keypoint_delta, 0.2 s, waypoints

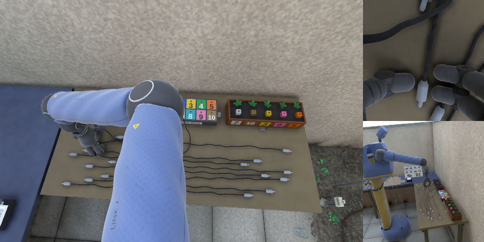R -417 924 292, 0 100 0, 28 0 -96, 22, tips 0 -23 159, 15 22 160, -15 22 160. Base. Camera 927, -1 91 41, 100 1 0

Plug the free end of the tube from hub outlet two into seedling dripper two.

R501500500502500487495499513t500506500i500492500m500492500 B500500500
